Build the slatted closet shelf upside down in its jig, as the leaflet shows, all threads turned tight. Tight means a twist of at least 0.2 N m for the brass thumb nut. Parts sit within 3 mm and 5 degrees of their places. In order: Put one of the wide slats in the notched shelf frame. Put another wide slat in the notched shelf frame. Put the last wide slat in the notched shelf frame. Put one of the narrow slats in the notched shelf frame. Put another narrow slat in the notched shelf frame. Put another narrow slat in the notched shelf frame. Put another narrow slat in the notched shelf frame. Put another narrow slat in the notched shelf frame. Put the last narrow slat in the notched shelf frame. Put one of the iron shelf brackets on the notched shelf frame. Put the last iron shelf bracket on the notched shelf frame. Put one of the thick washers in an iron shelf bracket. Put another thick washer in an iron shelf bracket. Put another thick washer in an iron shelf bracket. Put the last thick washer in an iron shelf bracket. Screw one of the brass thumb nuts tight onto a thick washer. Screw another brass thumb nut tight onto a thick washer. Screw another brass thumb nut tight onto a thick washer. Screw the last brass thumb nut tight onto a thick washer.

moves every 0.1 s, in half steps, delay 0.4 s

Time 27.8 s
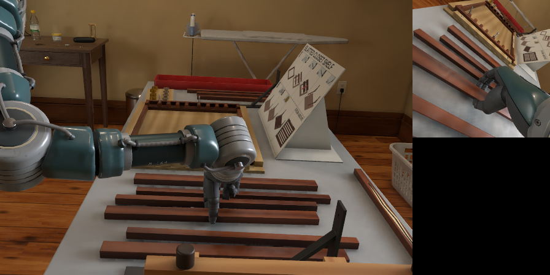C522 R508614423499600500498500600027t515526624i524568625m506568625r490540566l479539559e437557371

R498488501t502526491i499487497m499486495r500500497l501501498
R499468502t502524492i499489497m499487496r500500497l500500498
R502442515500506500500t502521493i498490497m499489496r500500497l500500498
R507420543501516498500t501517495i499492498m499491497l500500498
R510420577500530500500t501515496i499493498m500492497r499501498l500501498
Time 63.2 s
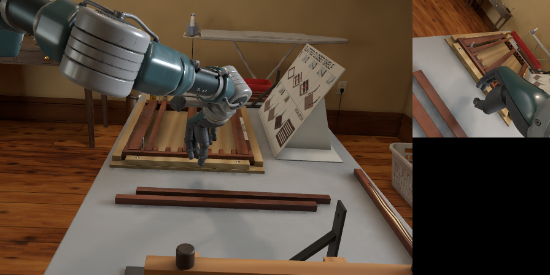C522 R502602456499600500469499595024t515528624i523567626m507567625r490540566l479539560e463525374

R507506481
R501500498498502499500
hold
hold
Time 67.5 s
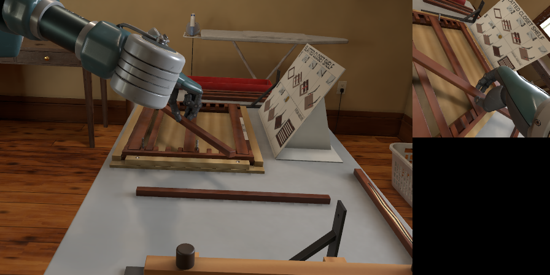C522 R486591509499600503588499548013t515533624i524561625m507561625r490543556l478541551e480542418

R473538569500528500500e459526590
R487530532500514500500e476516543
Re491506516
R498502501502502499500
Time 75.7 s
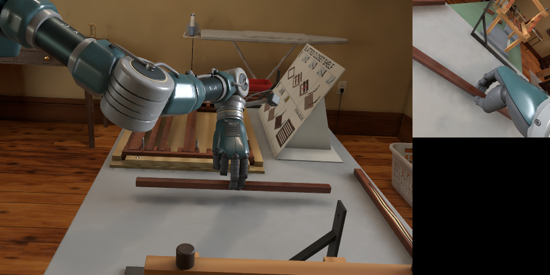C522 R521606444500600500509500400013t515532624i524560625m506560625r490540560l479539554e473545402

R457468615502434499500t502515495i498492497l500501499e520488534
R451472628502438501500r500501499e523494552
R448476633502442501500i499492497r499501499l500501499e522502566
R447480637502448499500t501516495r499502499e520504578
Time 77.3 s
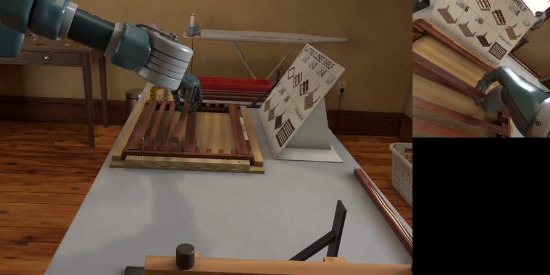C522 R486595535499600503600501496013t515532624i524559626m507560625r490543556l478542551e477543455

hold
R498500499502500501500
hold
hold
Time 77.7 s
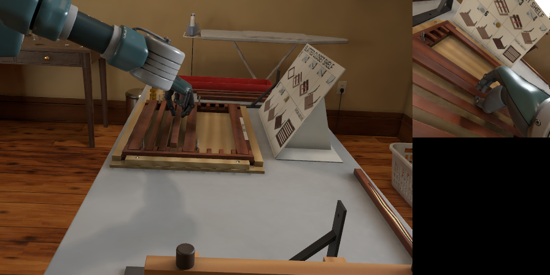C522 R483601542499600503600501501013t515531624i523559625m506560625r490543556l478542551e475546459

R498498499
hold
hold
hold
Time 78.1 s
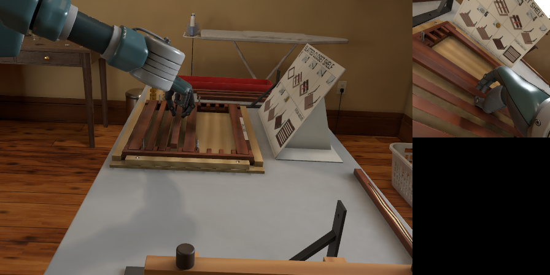C522 R483601542499600504600501501013t515531624i523559625m506560625r490543556l478542551e475546458

hold
R496500499
hold
Rt501515495i499492497
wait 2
R500506500496500499500
R502514501494500500500t501517494m499492496
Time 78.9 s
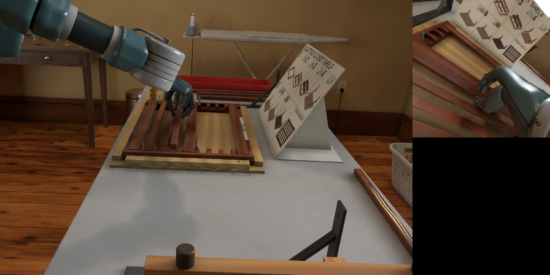C522 R483601542499600504600501501013t515531624i523559625m506560625r490543556l478542551e475546458

R500518500
R499514498
R497510495t502519494i499491497m500491496
R498508493t501515496i499493498m500493497
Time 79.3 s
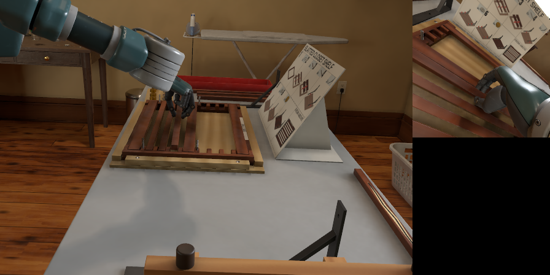C522 R483603541499600501600501501013t515531624i524559625m506560625r490543556l478542551e475546459

R497510495498500499500t500505499i499498499m500498499
R499512498496500499500t500499500i499500500m499500500
R496512499t499498500i500501500m500501500
R496504499498500499500t499498500i500502500m500502500
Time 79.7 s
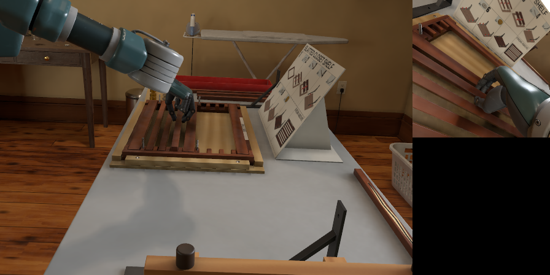C522 R483605541499600501600501501013t515532624i524559625m506560625r490543556l478542551e474547458

Rt499498500i500503500m500503500
Rm500503500
Rt500497500
Rm500503501
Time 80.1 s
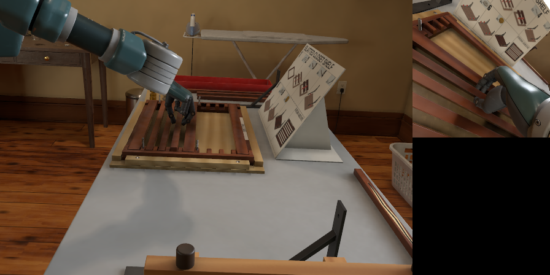C522 R483607541499600499600501501017t515529624i524561626m506561625r490543556l478542551e474548459

Rm500503501
R500492500t499496500m500504501
R500476500
R498448499t500498500e512474501
R498420501t500502500i500502500r500498504l500498504e518460503
R498398501r500499504l500499503e519452505
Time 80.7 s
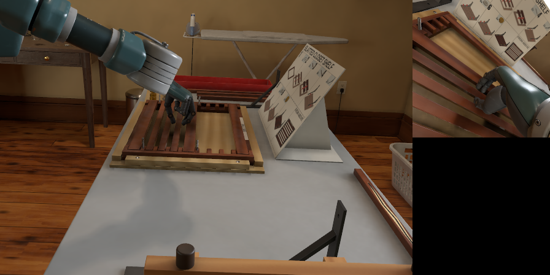C522 R483607540499600499600501501021t515528624i523563625m506563625r490543556l478542551e474548459

R498390501t501502501r500498507l501498506e519450505
R498402501r500500504l501500503
R498430499r500500503l500500503
R498460499r500500502l500500502
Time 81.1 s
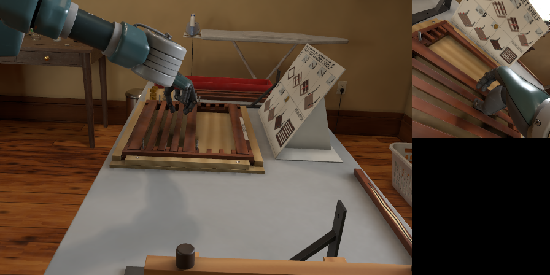C522 R483593540500600499600500501023t514527624i523565625m506566625r490542559l478540553e477541459

Rr500500502
R498496501r500500502
Rl501500501
Rr500499501
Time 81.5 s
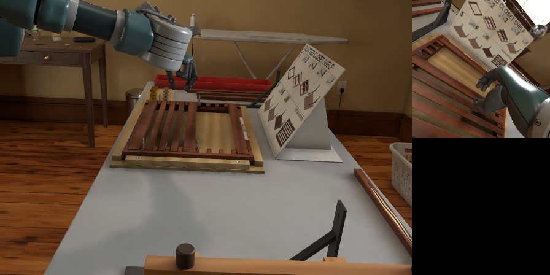C522 R483578540499600499600501501023t515528625i523565625m506566625r490541563l478540558e479534460

hold
Rl500499501 B504503500
B510509500
B519517500
B527525500
B535531500
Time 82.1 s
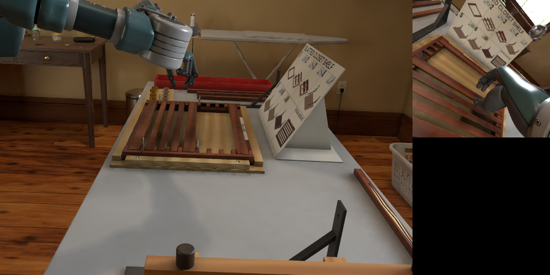C522 R483577540499600499600501501023t515528625i523565625m506566625r490540566l479540559e479534460

B541537500
B546541500
B550545500
B553547500
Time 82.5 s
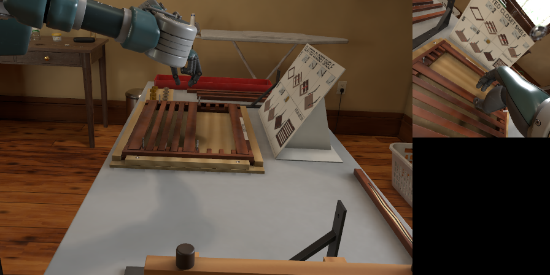C522 R487577548499600499600501501023t515528625i523565625m506566625r490540566l478539560e483534468

B555549500
B555549500
B554549500
B552547500
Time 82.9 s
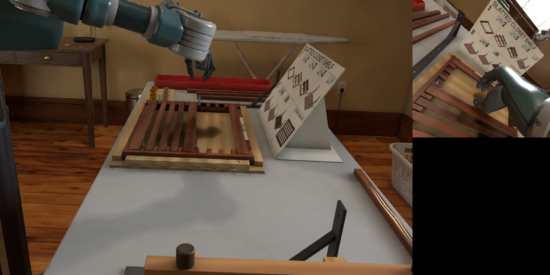C522 R500577572499600499600501501023t515528625i523565625m506566625r490540566l478539560e498534495

B549544500
B545540500
B539535500
B533529500
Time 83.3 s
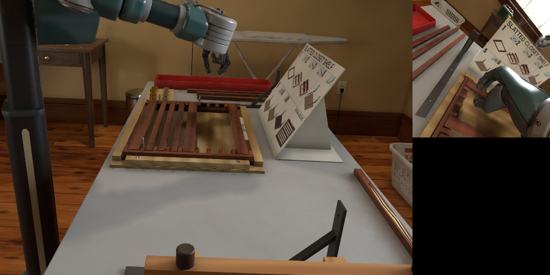C522 R514577599499600499600501501023t515528625i523565625m506566625r490540566l478539560e511534521

B525523500
B518516500
B509509500
hold
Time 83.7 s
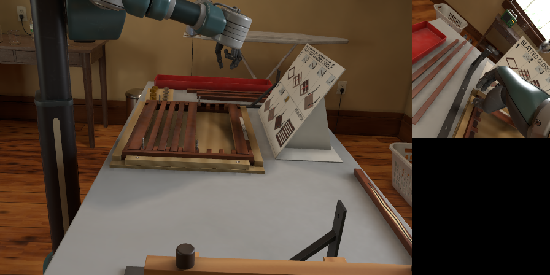C522 R524577618499600499600501501023t515528625i523565625m506566625r490540566l478539560e520534537

hold
hold
hold
hold
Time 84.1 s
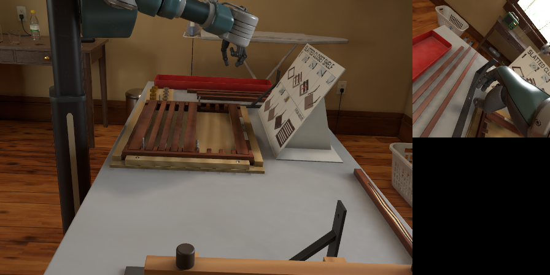C522 R529577628499600499600501501023t515528625i523565625m506566625r490540566l478539560e525534547

hold
hold
hold
hold
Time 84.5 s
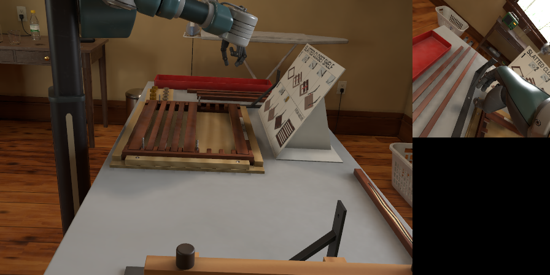C522 R528577627500600499600501501023t515528625i523565625m506566625r490540566l478539560e524534546

R498508499e500508500
R498520501e500522500
R498536501e500538500
R498548501e500548500
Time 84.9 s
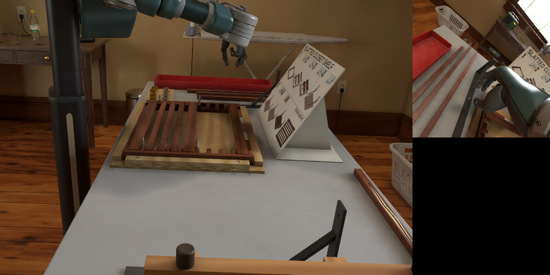C522 R529577627499600499600501501023t515528625i523565625m506566625r490540566l478539560e524534547

R498558499e498554499
R498554499e498550499
R498546499e500544500
R498544499e500544500
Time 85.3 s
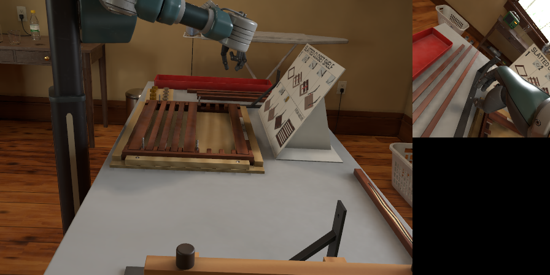C522 R529584627499600499600501501023t515528625i523565625m506566625r490540566l478539560e524541547

R498544499e500546500
R498544501e500546500
R498544501e500546500
R498542501e500544500
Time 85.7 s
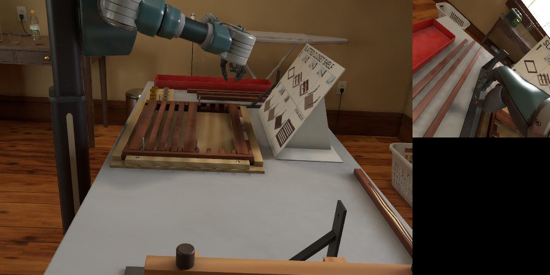C522 R529593627499600499600501501023t515528625i523565625m506566625r490540566l478539560e524548546

R496540499e500542500
R498532499e502538501
R498520499e502526501
hold
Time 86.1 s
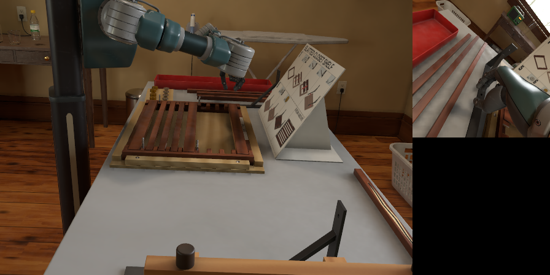C522 R529603627499600499600501501023t515528625i523565625m506566625r490540566l478539560e524560546

R498498501
hold
hold
R499500502500498500500
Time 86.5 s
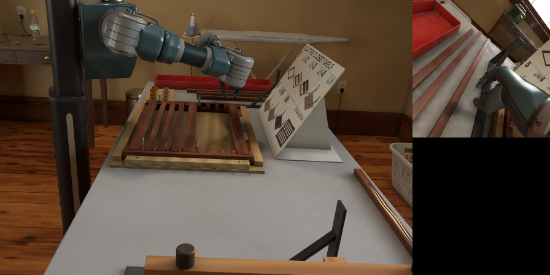C522 R529608627499600499600501501023t515528625i523565625m506566625r490540566l478539560e524565546

R503494503500488500500t500498500i500502500m501502500
R511490505500474500500
R522488510500454500500m500501500
R531490515500436500500
R535492516502426501500
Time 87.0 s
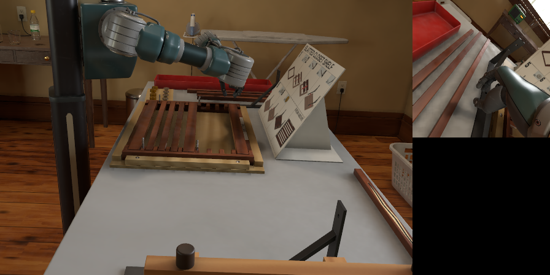C522 R529608627499600499600501502023t515528625i523565625m506566625r490540566l478539560e525564546

R537494518502422501500e518480443
R538496519502420501500e514482448
R538496519502418501500e510484461
R538500519502418501500
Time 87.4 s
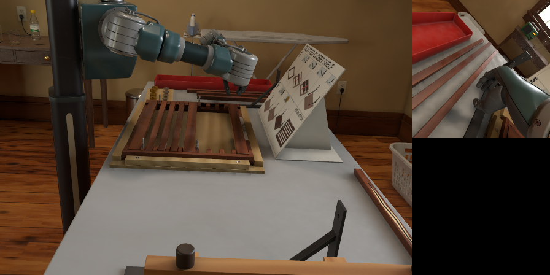C522 R534606630499600498593501536026t515526625i523567626m506567625r490540566l478539560e528561538

R538498521502420501500
R536502520502422501500
R534504520504428501500
R527510514502442501500
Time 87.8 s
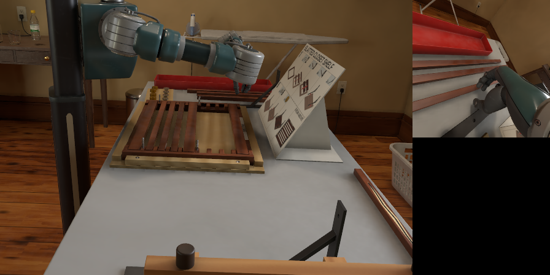C522 R541605633499600499561501579026t515526625i523567626m506567625r490540566l478539560e530558530

R518512509502460499500
R507508506501478498500
hold
R496498501500498500500
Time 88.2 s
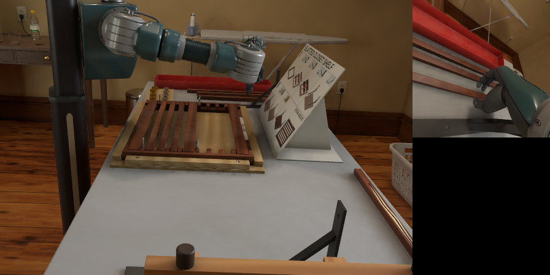C522 R549606637498600500514500599026t515526625i523567626m506567625r490540566l478539560e530559533

hold
hold
R498516499
R498530499t500504500i500497500m500497500
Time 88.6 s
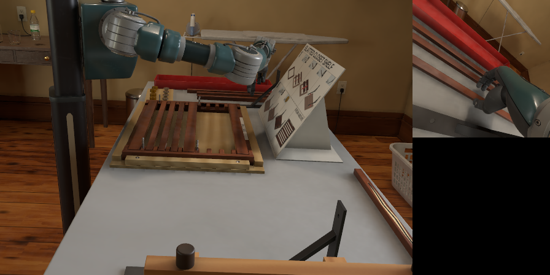C522 R551607638499600500500500600026t515526625i523567626m506567625r490540566l478539560e529560535

R496538499t500507500i500495500m500495500
R498528499i500495500m500495500
R496518499t500505500i500495500m500495500
R498506499499500498500t501509497i500496498m500496498r500500499l501501499
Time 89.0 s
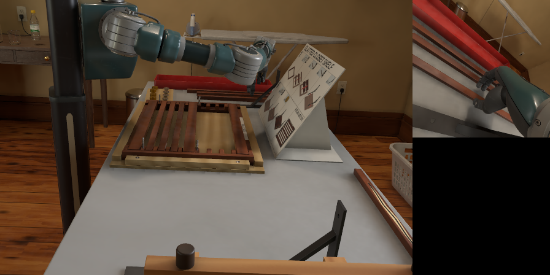C522 R551608638499600500500500600026t515526625i523567626m506567625r490540566l478539560e529560535

Rt502520493i499491497m500492496r500500497l501500497
Rt502523490i498490496m500490495l501500497
Rt502521491r500500497l501500497
Rt502522491i498488496m499488495r500500497l501500497
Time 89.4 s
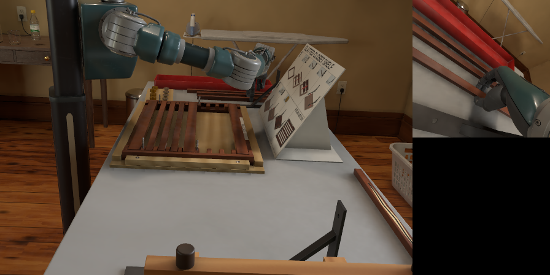C522 R551614637499600500500500600016t515532625i524562626m506562626r490540566l478539560e528563535

Rt503524491i498487496
R498486501t503526489i498486495m499486494r500500497l500500498
R498466501m499487494l500500498e504480499
R499432498t503524491i498487496m499488495r500501497l500501498e510462494
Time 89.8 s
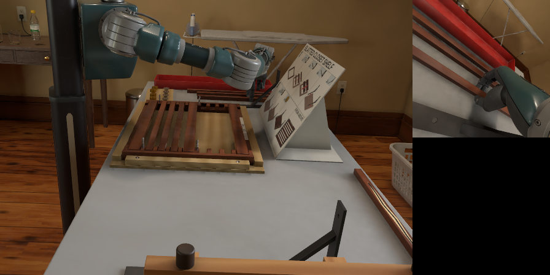C522 R551614637500600500500500600013t515534624i523562625m507562625r490540563l479539557e528563535

R498400493500496500500t502523491i498488496m499489495l500501498e512450493
R498374483500488500500t502522492e513442491
R496364468500478500500t502520493i499489496m500490496r500501499l500501499e512438485
R492370444500466500500t502519493
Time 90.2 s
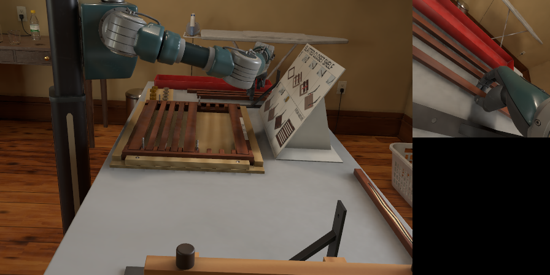C522 R551610637500600500500500600012t515534624i523561625m506561625r490540559l479539553e529560535

R484384421500454500500i499490496m500491496r500501499l500501499
R477408401499444502500t502518494i499491497r499501499l500501499
R466432387499438502500r499501499
R456458378499434502500
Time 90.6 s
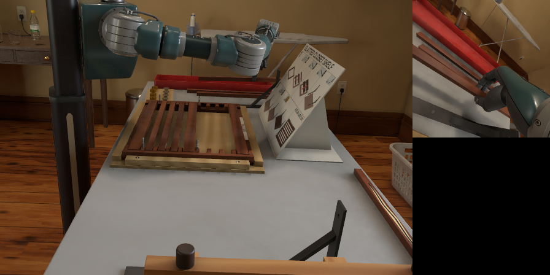C522 R551589634500600500492500600013t515534624i523561625m506561625r490541557l479540552e531551532

R449478374500434500500e498506425
R441496372498434499500
R434508370498436501500
R429520373498438501500
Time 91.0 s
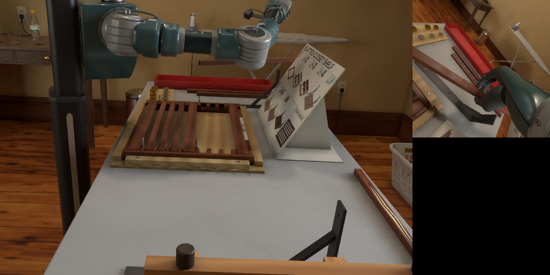C522 R546568612500600501453500588013t515533624i524561625m506561625r490542556l478542551e533545518

R426528374499442502500
R423538378499446502500r500501500e471526409
R420546383498450501500
R418558389498454501500t502518494
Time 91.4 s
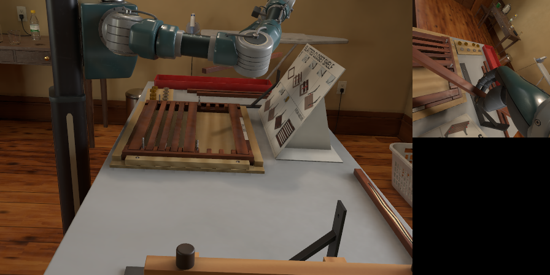C522 R535567586500600501420500559013t515533624i524561625m506561625r490542556l478542551e531549501

R418568395498456501500
R426584405499462502500
R435598420499468502500
R449598443499478502500e454520442
